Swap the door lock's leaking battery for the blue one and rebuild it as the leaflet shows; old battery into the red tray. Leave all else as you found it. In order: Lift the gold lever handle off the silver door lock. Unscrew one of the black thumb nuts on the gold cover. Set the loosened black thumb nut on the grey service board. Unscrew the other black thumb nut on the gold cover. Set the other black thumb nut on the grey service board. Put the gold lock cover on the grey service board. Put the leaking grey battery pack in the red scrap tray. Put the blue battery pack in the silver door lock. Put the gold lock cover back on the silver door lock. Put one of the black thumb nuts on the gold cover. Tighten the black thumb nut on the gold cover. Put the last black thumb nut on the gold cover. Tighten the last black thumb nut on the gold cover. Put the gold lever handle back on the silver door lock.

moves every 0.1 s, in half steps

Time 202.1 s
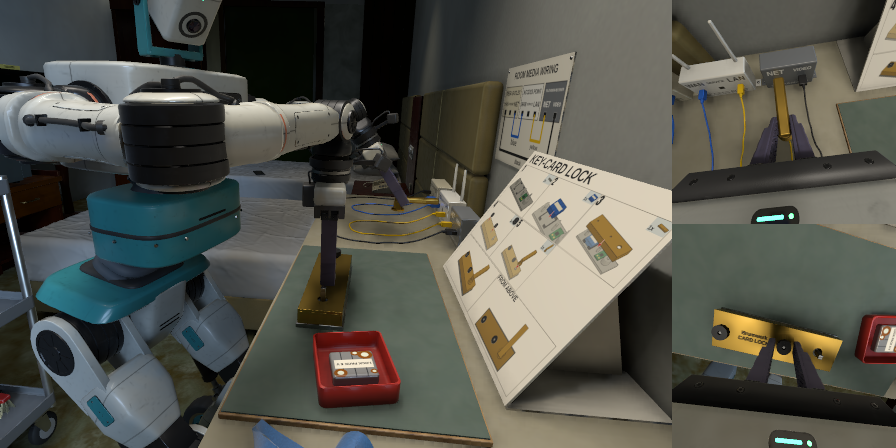C517 R500571405500600500510500400033e465506338 L550559499557582494490500401022e473508567

R500500500500390500500
R500500500500390500500
R500500500500392500500
R500500500500392500500
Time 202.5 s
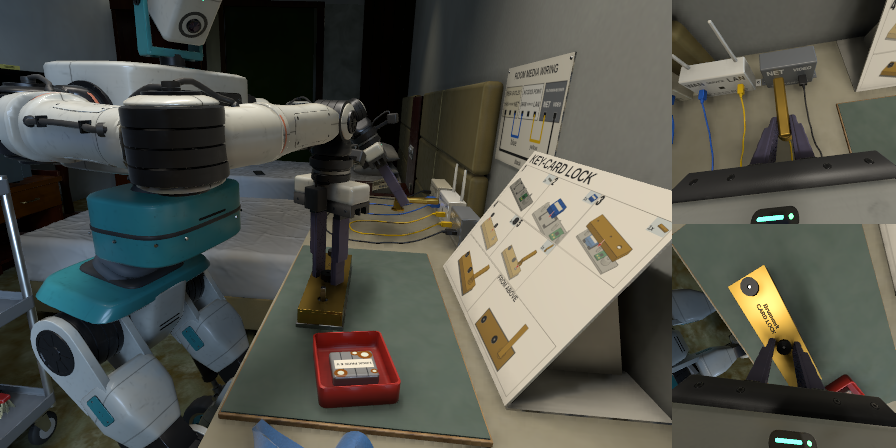C517 R500571405500600500580500441033e465507338 L550559499557582494490500401022e473508567

R500500500500392500500
R500500500500392500500e499492499
R500500500500390500500
R500498500500390500500
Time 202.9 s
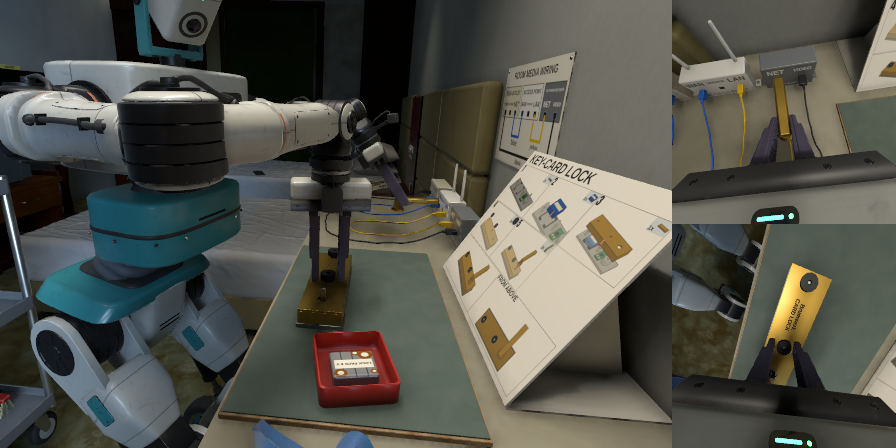C517 R500571405500600500598500520033e465506338 L550559499557582494490500401022e473507567

R500500500499392501500
R500500500499392501500
R500500500500392500500
R500500500500392500500
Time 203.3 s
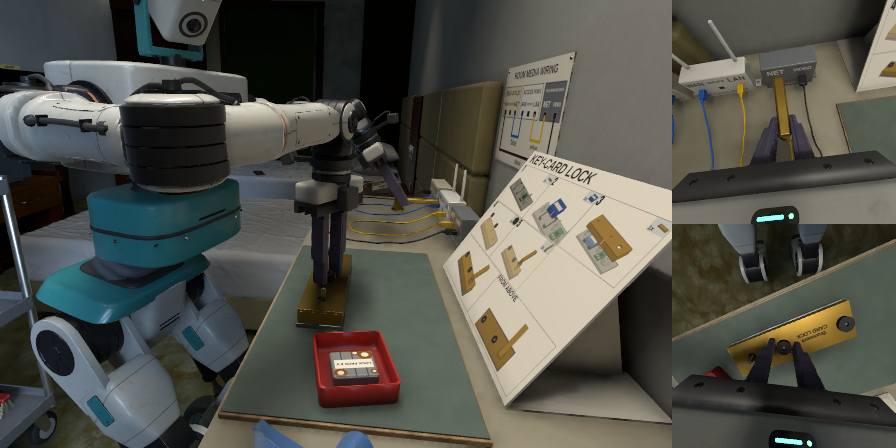C517 R500571405500600500551500586033e465506338 L550559499557582494490500401022e473507567

R500500500500390500500
R500500500500390500487
R500500500500392500500
R500500500500400500500
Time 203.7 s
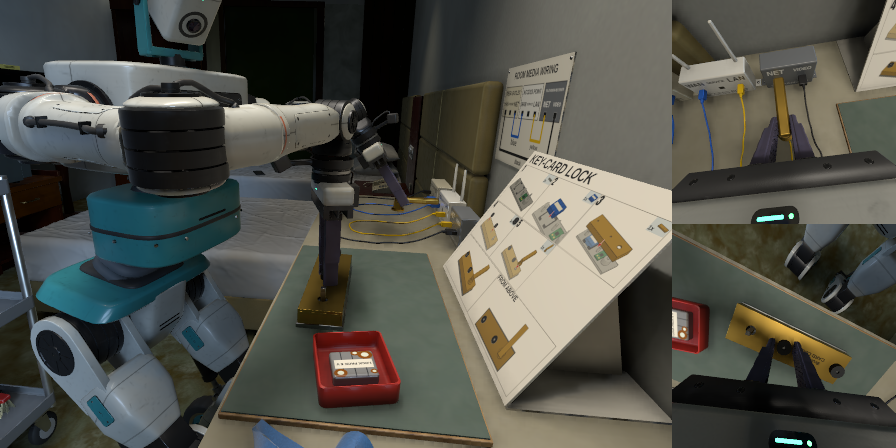C517 R500571405500600500470500595033e465507338 L550559499557582494490500401022e473507567

R500500500500438500500
R500500500500478500500
hold
hold
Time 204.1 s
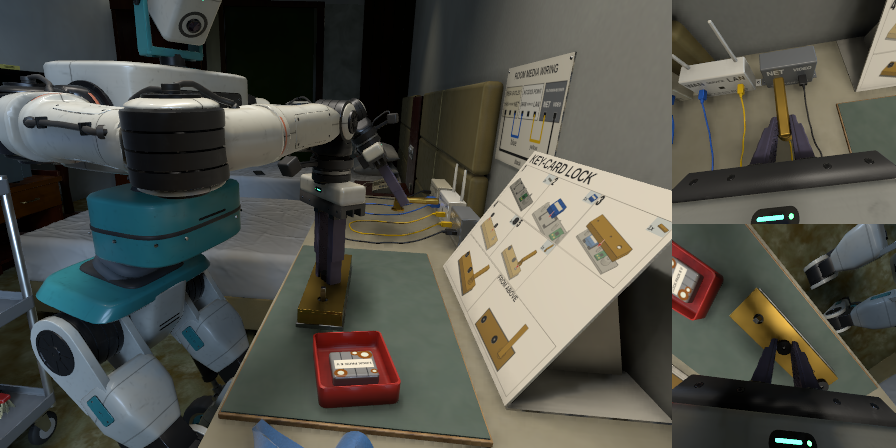C517 R500571405500600500445500583025e465507338 L550559499557582494490500401022e473507567

R500500500500500500490
hold
hold
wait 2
R500500500500546500500
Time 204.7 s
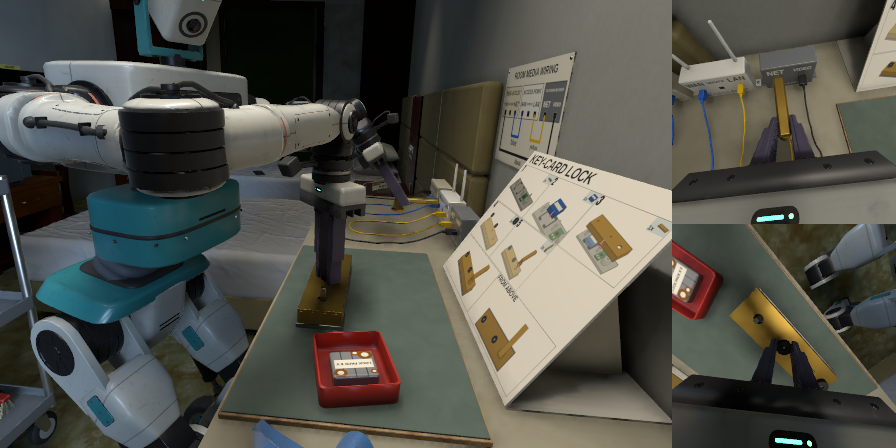C517 R500571405500600500449500586024e465507338 L550559499557582494490500401022e473507567

R500500500500590500500
R500500500500604500500
R500500500499604501500
R500500500499604501500
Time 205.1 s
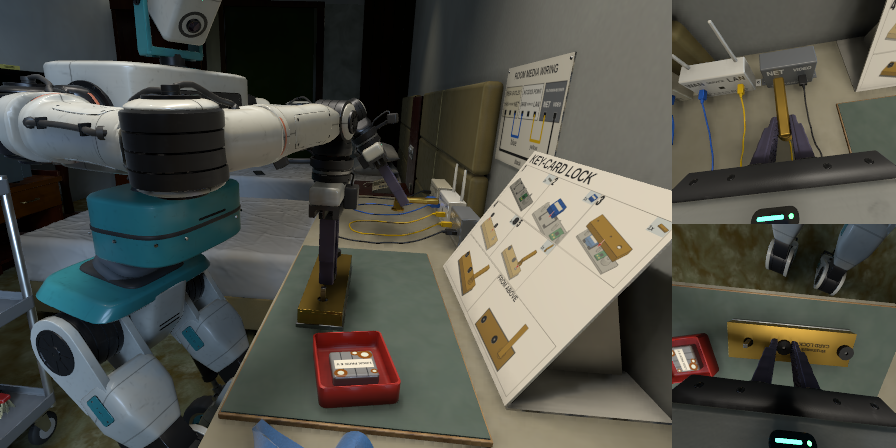C517 R500571405500600500525500597024e465507338 L550559499557582494490500401022e473507567

R500500500500606500500
R500500500500606500500e499494501
R500500500500604500500
R500500500500604500500
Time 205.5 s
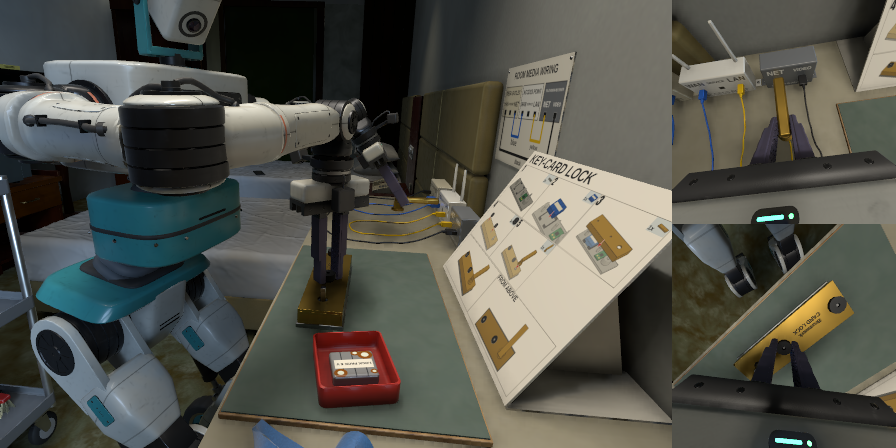C517 R500571405500600500587500549024e465506338 L550559499557582494490500401022e473507567

R500500500500606500500
R500500500500606500500
R500500500500604500500
R500500500500604500500
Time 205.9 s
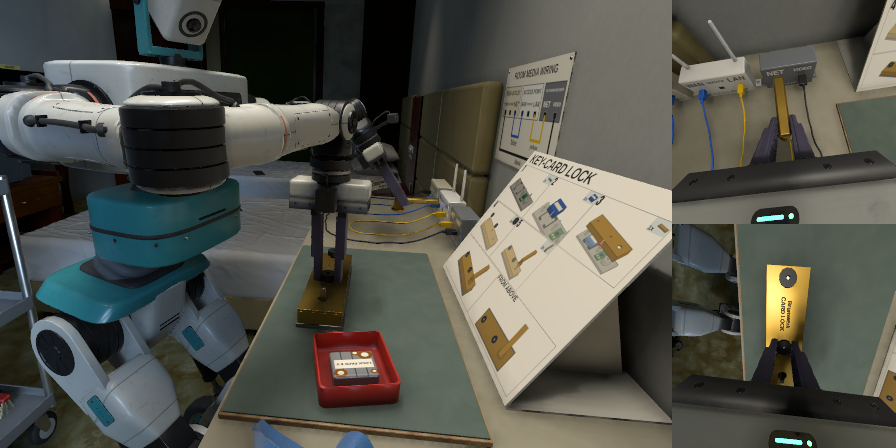C517 R500571405500600500596500471024e465507338 L550559499557582494490500401022e473507567

R500500500500606500500
R500500500500606500500e499492499
R500500500500604500500
R500500500500604500500
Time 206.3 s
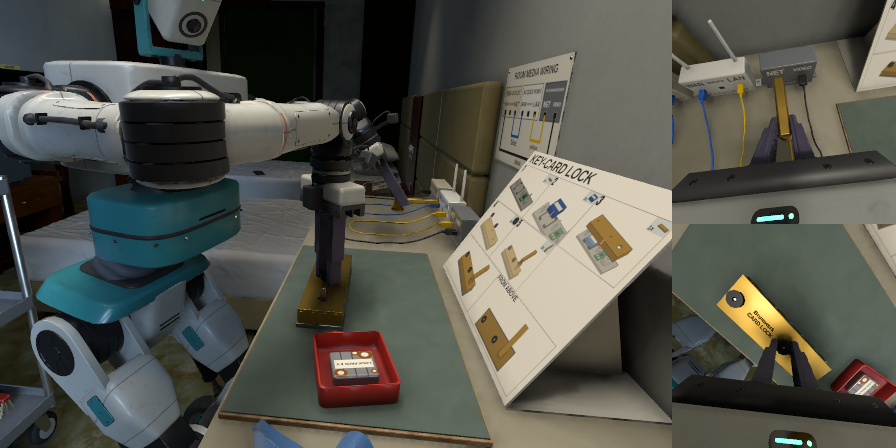C517 R500571405500600500545500411024e465506338 L550559499557582494490500401022e473508567

R500500500500606500500
R500500500500606500500
R500500500500604500500
R500500500500604500500
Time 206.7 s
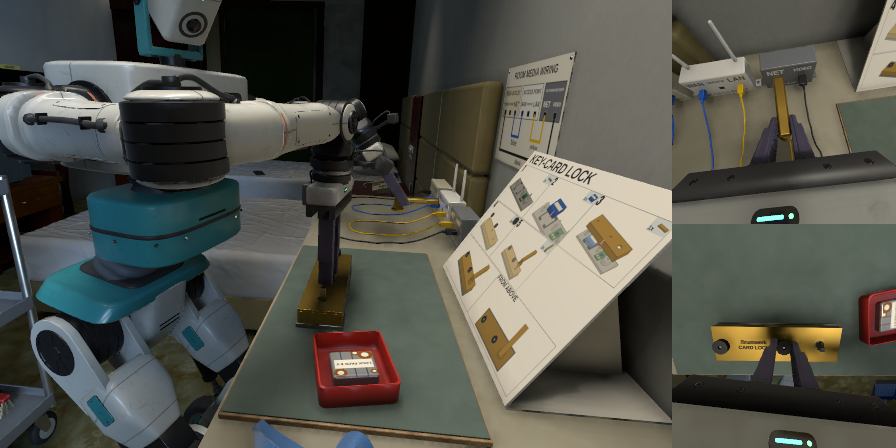C517 R500571405500600500467500406024e465505338 L550559499557582494490500401022e473507567

R500500500500606500500
R500500500500606500500
R500500500500606500500
R500500500500606500500
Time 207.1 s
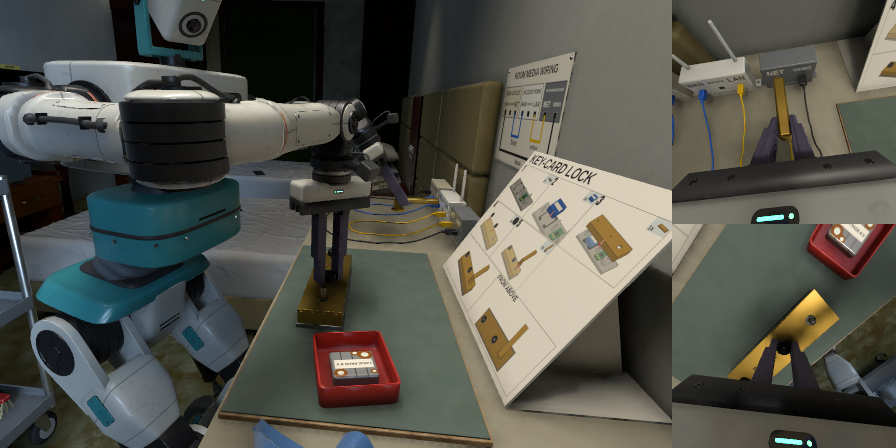C517 R500571405500600500409500458024e465505338 L550559499557582494490500401022e473507567

R500500500500600500500
R500500500500566500500
hold
hold
